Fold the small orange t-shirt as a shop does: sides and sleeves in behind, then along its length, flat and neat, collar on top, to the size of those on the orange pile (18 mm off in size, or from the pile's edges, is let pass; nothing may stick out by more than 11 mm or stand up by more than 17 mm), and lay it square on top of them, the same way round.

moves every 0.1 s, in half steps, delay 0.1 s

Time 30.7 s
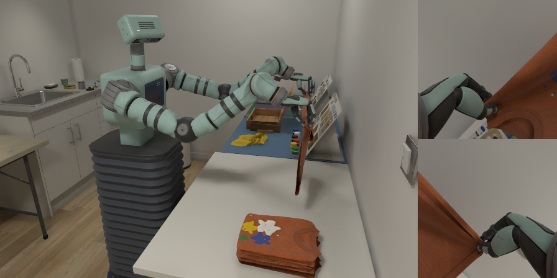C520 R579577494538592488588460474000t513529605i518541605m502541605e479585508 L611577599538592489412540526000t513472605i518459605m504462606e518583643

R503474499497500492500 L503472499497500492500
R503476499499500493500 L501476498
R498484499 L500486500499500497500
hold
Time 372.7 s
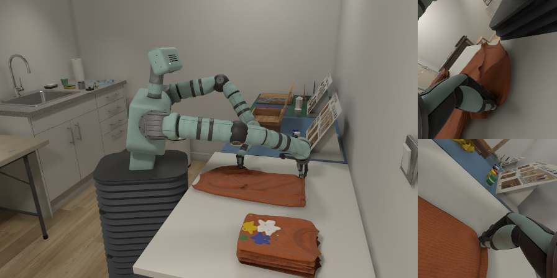C520 R601667572500600500552500585000t511538605i519542605m501542605e524598535 L535667600498600497550504586000t513467606i519456606m505460605e512574658

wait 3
L496502503
hold
hold
L499500502
hold
R493496501
hold
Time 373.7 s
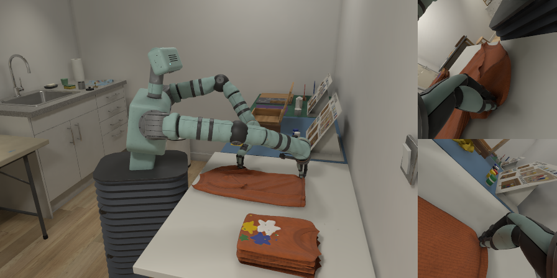C520 R601667572500600500552500585000t512538605i519541605m503543606e524598535 L535667600498600497550504586000t513466606i519456606m505460605e512574658

hold
R495498502
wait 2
R497496505 L499496526496498503500
R500494509501502498500 L501490549493496506500
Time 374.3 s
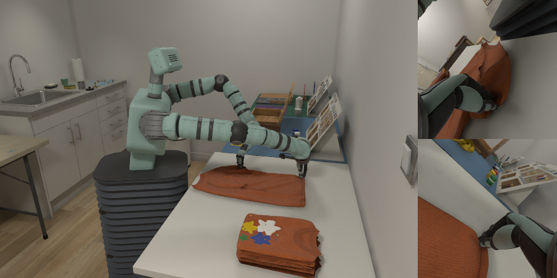C520 R601667572500600500552500585000t512538605i519541605m503543606e524598534 L535667601498600496550504586000t513466606i519456606m505460605e512574658

R501492512 L501484555491496505500
R499490511501502498500 L499480550489496504500
R497488507 L497478545490496507500
R496488503503502499500 L497478539490496507500
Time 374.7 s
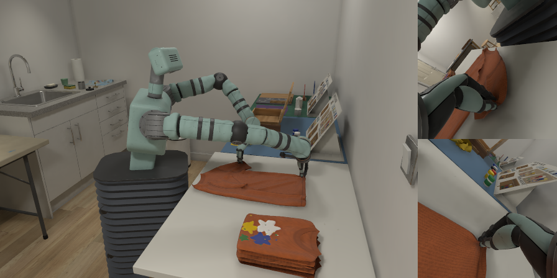C520 R602666574501600501553499585000t512538605i519541605m503543606e524599536 L535664612495599489547512587000t513466606i519456606m505460605e511573669

R496488500504504497500 L496476531489494506500
R496488500 L497474525490494507500
R496484500504500497500 L498472514493496506500
R495484497504500497500 L496468503496496503500
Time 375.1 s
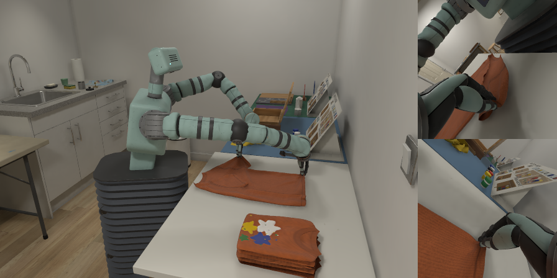C520 R603664575502600503554497584000t512538605i519541605m503543606e524597535 L535658618491598481543521588000t513466606i519456606m505460605e508572678

R493480492504500495500 L493462492500496500500
R491476487506498496500 L488458483505496498500
R489472482509498495500 L485452475505496498500
R489472477509498495500 L482450472505496498500
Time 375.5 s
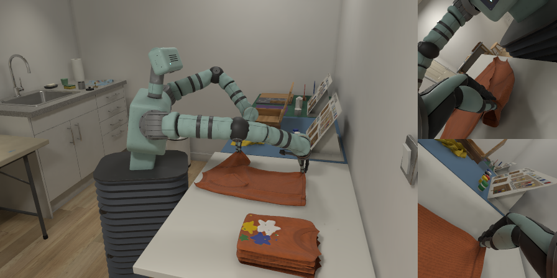C520 R603660573505600507554492584000t512538605i519541605m503543606e524593530 L534650616492598482540520590000t513466606i519456606m505460605e506566679

R490474475507498494500 L481452469506496496500
R489476477507498494500 L480456467506496496500
R489478477506498496500 L481462465507496499500e491462467
R490482478508496497500 L482468467507496499500
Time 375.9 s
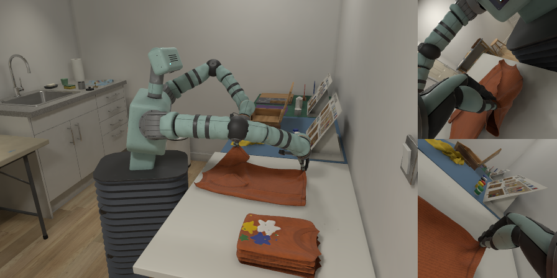C520 R601655568509599513552485584000t512538605i519541605m503543606e522589521 L530641609494599487537515592000t513466606i519456606m505460605e503556676

R492486479508496497500 L483472466508496497500
R491486482506496496500 L484476464509496495500
R491486482506496496500 L484478464509496495500
R491488482506498496500 L484480464509496495500
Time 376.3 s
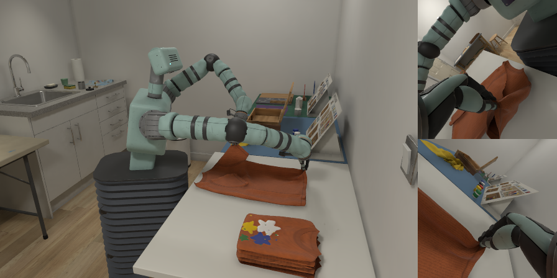C520 R600652563511598518549479585000t512538605i519541605m503543606e520589514 L527635601497600493535507594000t513466606i519456606m505460605e501548668

R491490482506498496500 L485482462509496495500
R491490482506496496500 L486484460508496497500
R491490482506496496500 L486486460508496497500
R492492483505496498500 L487488461508498497500
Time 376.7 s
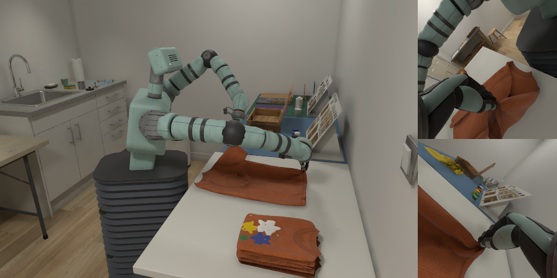C520 R599650559513596523546473585000t511538605i519541605m503543606e518590509 L524632592500600500532500595000t513466606i519456606m505460605e498543658

R492492485505496498500 L487490461508498497500
R491496487504498497500 L488492464508496497500
R493496492 L490496478
R496494500501500498500 L494496495501500498500
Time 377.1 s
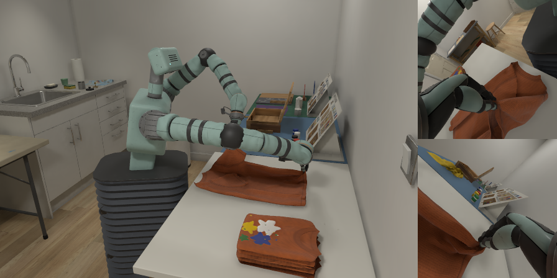C520 R598650555514595527544470585000t511538605i519541605m503543606e517591506 L522631584501600507530493595000t513466606i519456606m505460605e496540648

hold
hold
hold
hold
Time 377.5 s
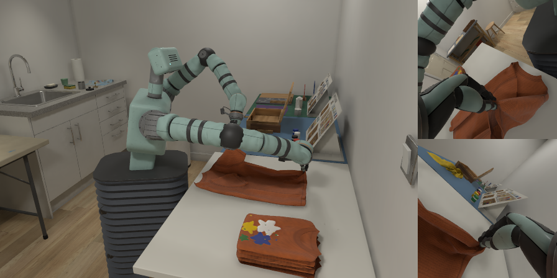C520 R598650556515595527544469585000t511538605i519541605m503543606e517591505 L522631584502600507530493595000t513466606i519456606m505460605e495539647

hold
hold
hold
hold
R497496501 Le509510509
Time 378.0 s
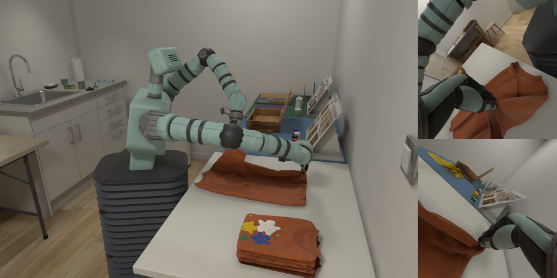C520 R598650555515595527544469585000t511538605i519541605m503543606e517591505 L522631584502600507530493595000t513466606i519456606m505460605e495539647

Le523524531
Le532536546
Le533544548
Le532550544
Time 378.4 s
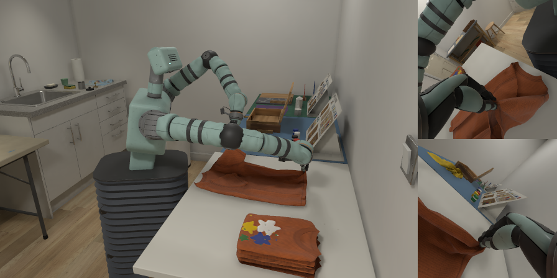C520 R598650555515595527544469585000t511538605i519541605m503543606e517591505 L522631584502600507530493595000t513466606i519456606m505460605e499543653

Le532556546
Le530560545
Le531570539
Re504508506 Le527574537
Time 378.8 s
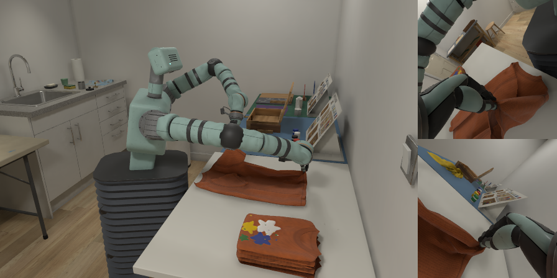C520 R598649555515595527544469585000t511538605i519541605m503543606e517591505 L522631584502600507530493595000t513466606i519456606m505460605e505554663

L497498501e524580533
R495498496503500499500 L495498491501500498500e517554506
R493500490505502498500 L490502478504498497500
R493500486506502496500 L487502467505498498500
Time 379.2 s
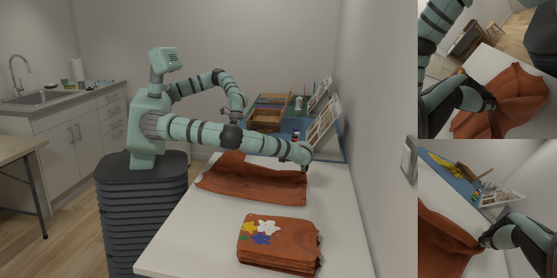C520 R598650555515595528544468584000t511538605i519541605m503543606e516592505 L522631582502600508529492595000t513466606i519456606m505460605e509568669

R493502486506502496500 L487502465505498498500
R494504489508502497500 L488506468505498498500
R494504489508502497500 L488508470505498498500
R494504489506502496500 L488508470505498498500
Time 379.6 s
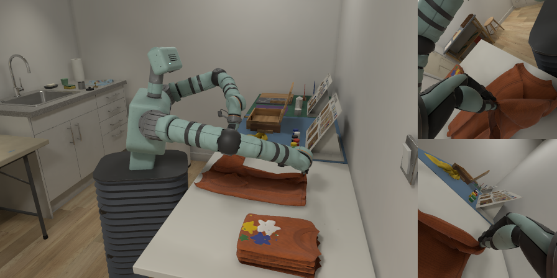C520 R597651551518593533544462581000t511538605i519541605m503543606e514594502 L520633575503599513528487595000t513466606i519456606m505460605e510566660

R493504486506502496500 L486510469506498496500
R493504486506502496500 L487512467506498496500
R493506486508502497500 L487514467506498496500
R493508488509502495500 L486518469506498496500
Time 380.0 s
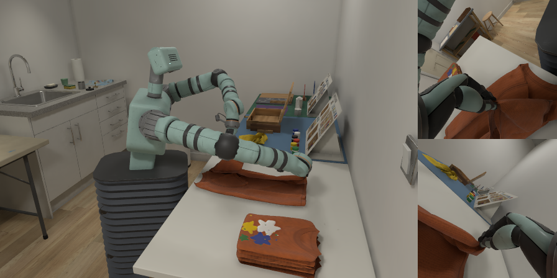C520 R597653548521590537545457579000t511538605i519541605m503543606e512598499 L517636567505598518526482595000t513466606i519456606m505460605e510566650

R493510488507504494500 L488522470507496499500
R493510488506504496500 L488526470507496499500
R493510490506502496500 L489528473506498496500e497522459
R493510490506502496500 L489528477506498496500e498526466
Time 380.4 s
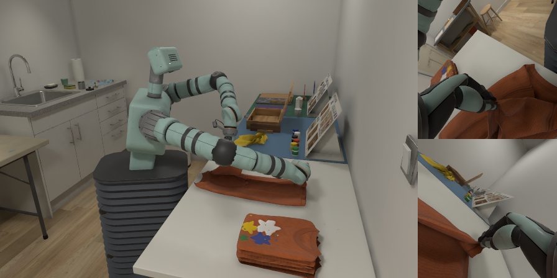C520 R596656545524587542545452575000t511538605i519541605m503543606e510602496 L515641560505597524523476594000t513466606i519456606m505460605e509567640

R493510492506502496500 L491528481505498498500
R495508496506502496500 L493528481504496497500
R495510496504504495500 L492528483504496497500
R495508496504504495500 L492526485
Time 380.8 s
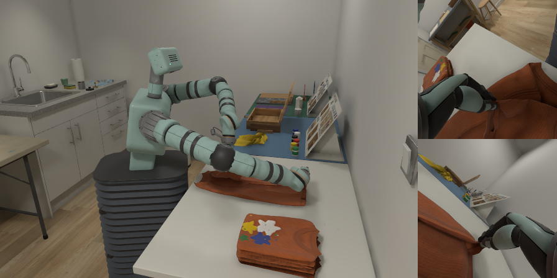C520 R596659543527585545545447572000t511538605i519541605m503543606e509606495 L514649555506596528521471593000t513466606i519457606m505460605e508572632

R495508497505502498500 L493528488503498499500
R495510497505502498500 L495528491
R496508498504504497500 L495526491501498498500
R496504500 L495516496
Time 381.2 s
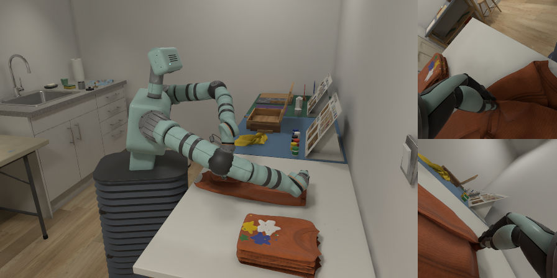C520 R595662542530582548545443569000t511538605i519541605m503543606e507609494 L513655552506595530520469593000t513466606i519457606m505460605e507576627

R495498502501500498500 L497504501500498500500
hold
hold
hold
hold
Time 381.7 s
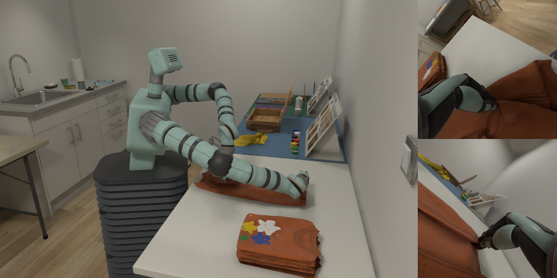C520 R595662542531582548545443568000t511538605i519541605m503543606e507611494 L513657552506595530518469593000t513466606i519457606m505460605e507578626

R498496504
hold
hold
R497498501 L497500501
R496500498 L496504500
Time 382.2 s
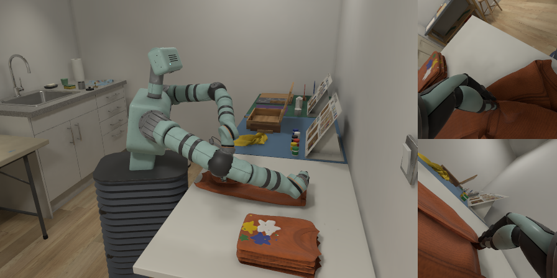C520 R595662542531582548545443568000t511538605i519541605m503543606e507611494 L513657552506595530519469593000t513466606i519457606m505460605e507578626

R495502496 L496508498
R496502494 L496510498
R496504494 L496510500
R495504496 L496510500
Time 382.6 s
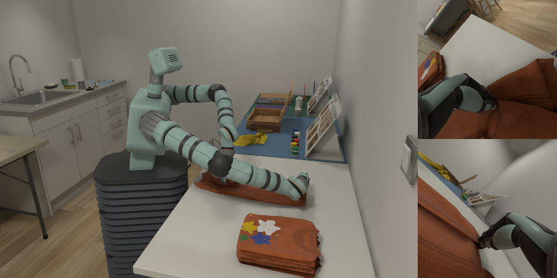C520 R595664541531582548545443568000t511538605i519541605m503543606e507612494 L513660551506595530519469593000t513466606i519457606m505460605e507579625

R495502497 L496508500
R495500497 L496506500e501518498
R496498498 Le502516501
L499498502
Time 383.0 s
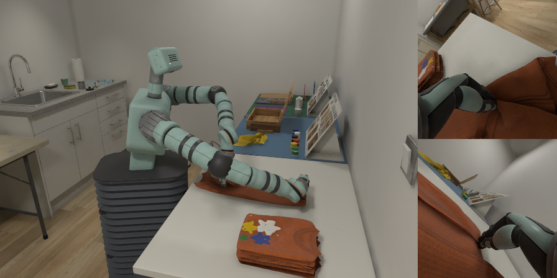C520 R595665540531582548545443568000t511538605i519541605m503543606e507612495 L512662551506595530519469593000t513466606i519457606m505460605e507582624

hold
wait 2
Rt505530485 Lt504468483i496521489
Rt504519491i498489494m501494495 Lt502478490i498513494m499502497
Rt502500498i499502499m500504498 Lt501496497i499497500m499492500
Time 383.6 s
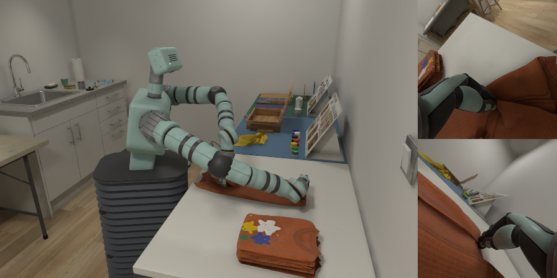C520 R595665540531582548545443568000t511538605i518541605m503543606e507612495 L512662551506595530518469593000t513467606i519457606m505460605e507582625

Rt503492499i500507499m500510499 Lt499509499i498490500m499487501
Rt503486500i501512500m500509499 Lt499511499i497488500m499487501
Rt505485500i501513500 Lt500512500i498489499
Rt501491500i500508500m500502500 Lt500505500i499495499m500497500
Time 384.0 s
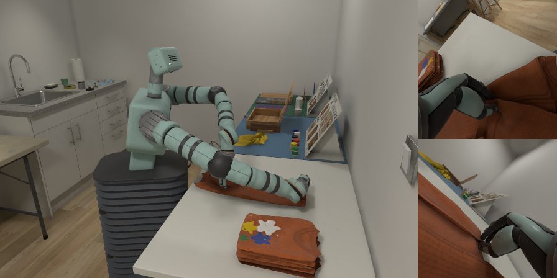C520 R595665540531582548545443568006t512532604i518548604m503552605e507612495 L512662551506595530518469593010t513471604i519449606m504448605e507582625

Rt500498500i500502500 Li499499500
Rt499500501i500499501
Ri500498501
Rt500500501
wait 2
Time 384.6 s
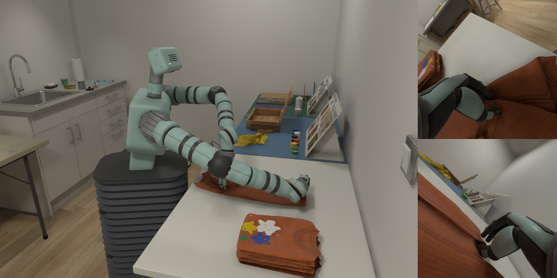C520 R595665540531582548545443568016t513525605i518554606m503554605e507612495 L512662551506595530518469593019t513477604i518445605m504445605e507582625

hold
R493494492497500501500 L493496490496502500500
R487492481496500503500 L490494478493502501500
R486490478496502503500 L490490478491500500500
R487488481495502502500 L491486482491500500500
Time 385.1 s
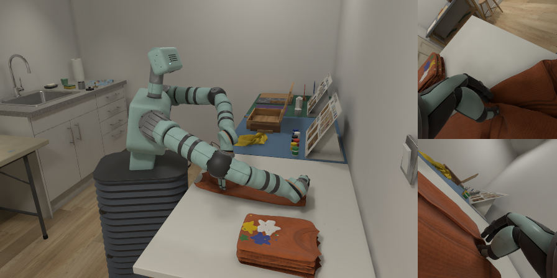C520 R594664537530583547546444569016t513525605i518554606m503554605e506611493 L512662547506596527519472594019t513477604i518445605m504445605e507583624

R490482484494502504500 L493482490488498501500
R490478489494504504500 L495480496486496502500
R491472491494506504500 L496474498488498503500
R492466494494506504500 L496470500488498503500
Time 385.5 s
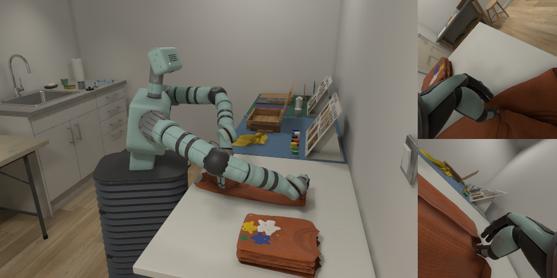C520 R592661533530586542549449570016t513525605i518554606m503554605e504607489 L511658545504598519518481597019t513477604i518445605m504445605e507583625

R495466497494506504500 L497468501488496503500
R496468498494506504500 L497470501490498502500
R497478501 L499480502
L496492503
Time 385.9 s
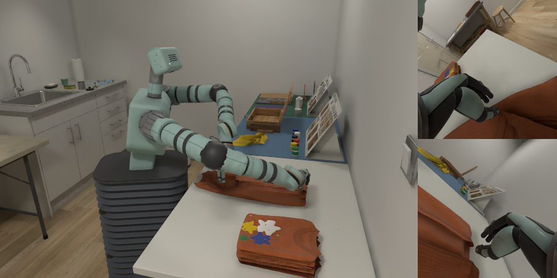C520 R591655532529588537554453570016t513525605i518554606m503554605e502600486 L510652544502599511517489598019t513477604i518445605m504445605e509581630

hold
hold
L502498514497498501500t500498500i500503500m500503500
L505498527496498500500t500497500i500502500m500501500
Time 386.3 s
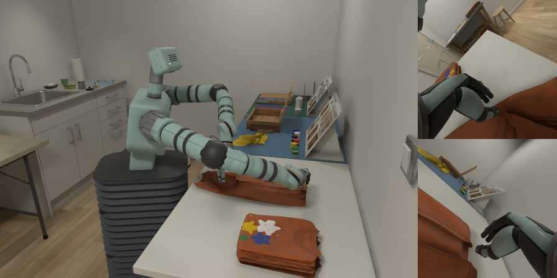C520 R591655532529588537554453570016t513525605i518554606m503554605e502599485 L510652544502599511517489598019t513476604i518445605m504445605e509581630

R496496503 L505500531496500500500t501488497i500508498m500504499
L506500529495500502500t500497500i500503500m500502500
L507502528495500502500t501492498i500506498m500504499
L505504527496500500500t499503501i500499500m500501500
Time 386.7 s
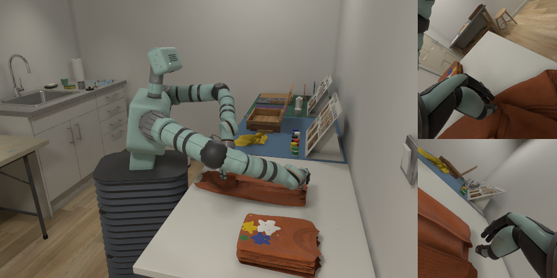C520 R591655532529588537554453570016t513525605i518554606m503554605e502599485 L512653550501600507516493598007t513470603i518451605m504449605e511581637

L506506525496500500500t500497499i500503499m500502499
L508506526496500500500t499504501i500497501m500499500
L508508526495500502500
L509510524495500502500i500497501m500499501
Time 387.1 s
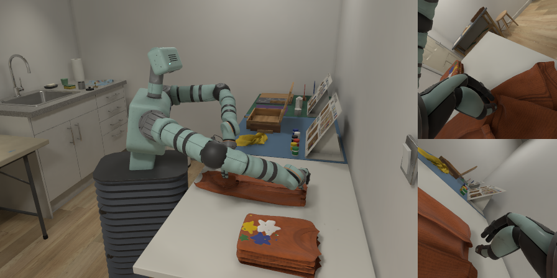C520 R591655532529588537554453570016t513525605i518554606m503554605e502599485 L514655556501600503516497599006t513470603i518451604m504450605e513583644

L508510521496500500500
L509512519
L512518517497500501500
L516522514
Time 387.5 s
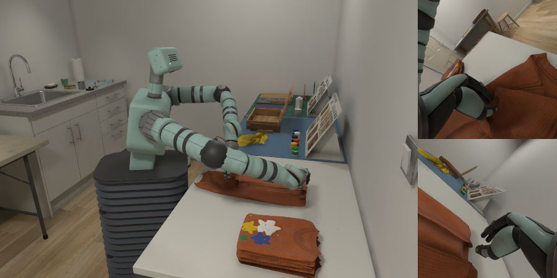C520 R591655532529588537554453570016t513525605i518554606m503554605e502599485 L517658560500600500516500599010t513472604i518449605m504449605e514586649

L516520508
L518514504
L521506499
L521500492
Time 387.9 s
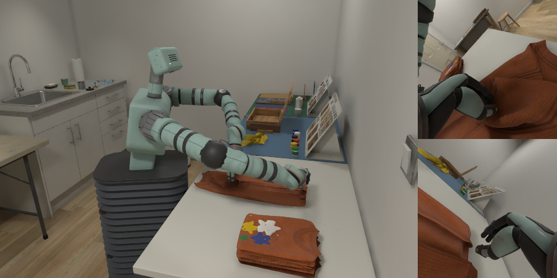C520 R591655532529588537554453570016t513525605i518554606m503554605e502599485 L521663561500600499516501599010t512472604i518449605m504449605e514591651

L523498489
L525498490
L522500490
L520500490
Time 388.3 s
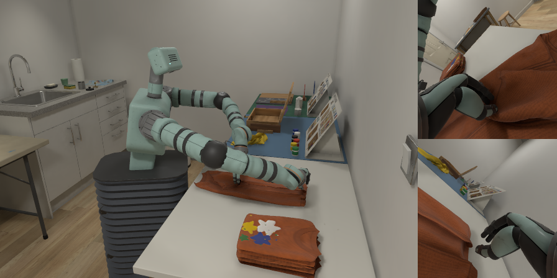C520 R591655532529588537554453570016t513525605i518554606m503554605e502599485 L527663559499600499516501599010t512472604i518449605m504449605e513594648

L519500491
L518502491
L518502491501498498500
L515502492
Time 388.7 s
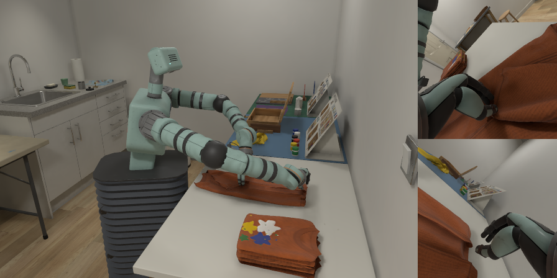C520 R591655532529588537554453570016t513525605i518554606m503554605e502599485 L532664556499600500516500599010t512472604i518449605m504449605e513597644

L509500495
hold
hold
hold
hold
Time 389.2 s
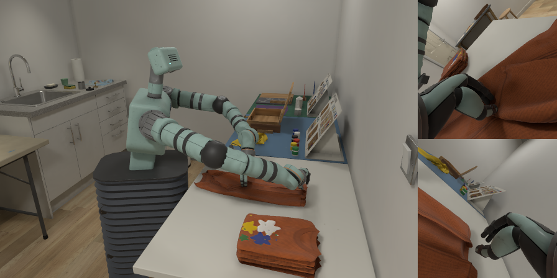C520 R591655532529588537554453570016t513525605i518554606m503554605e502599485 L534665555500600500515500599010t513472604i518449605m504449605e512598641

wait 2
L496498503
L496500503
L496502503
L497502501500502500500
L497502501
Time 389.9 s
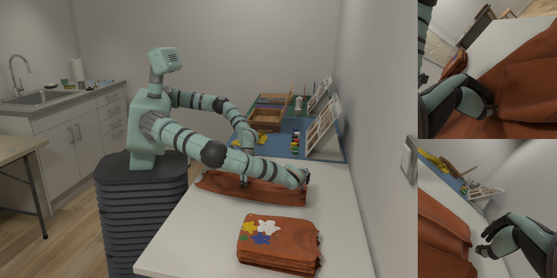C520 R591655532529588537554453570016t513525605i518554606m503554605e502599485 L534665555500600500515500599010t512472604i518449605m504449605e512599641

L498502504
L498502504t500500501
L497502501
L497502501
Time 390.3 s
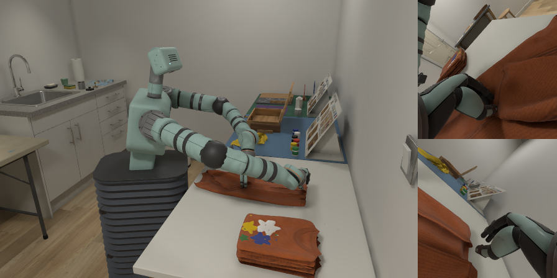C520 R591655532529588537554453570016t513525605i518554606m503554605e502599485 L534666555500600500516500599009t513471604i518449605m504449605e512600641

L497498501
Lt500501500
hold
L498498504
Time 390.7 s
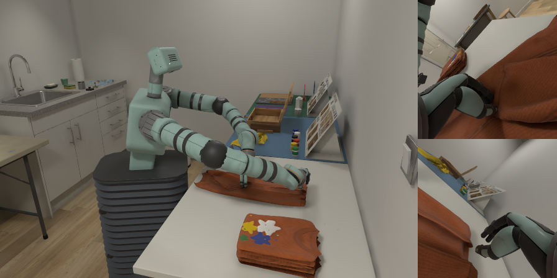C520 R591655532529588537554453570016t513525605i518554606m503554605e502599485 L534666555500600500516500599010t513472605i518449605m504449605e512599641

hold
Lt500501500
R497496501t500503500i500497500m500499501 Lt500499500i500501500m500502500
R485490489497504501500t500506500i500494500m500496501 L496482503t500497500m500501500
R472482476496510505500t500506500m500495500 L496460505t501486495i500508497m500505498
